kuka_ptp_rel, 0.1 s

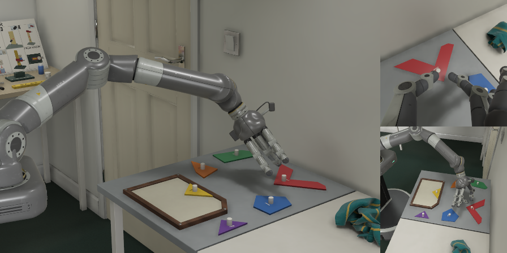R joints -40 70 -66 70 38 45 85, 883 3 85, 52 -35 -78, -41 -90 13, 21, tips 0 -23 176, 30 124 157, 0 21 178, -30 122 159. Torso joints 652. Camera -61 -1603 812, 36 88 -32, 93 -38 0

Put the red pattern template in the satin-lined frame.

PTP_REL {A1 0.98, A2 0.96, A3 0.02, A4 -1.90, A5 -0.19, A6 0.54, A7 0.61}
SET_ring({ring_x 0.0, ring_y 1.3, ring_z -0.5})
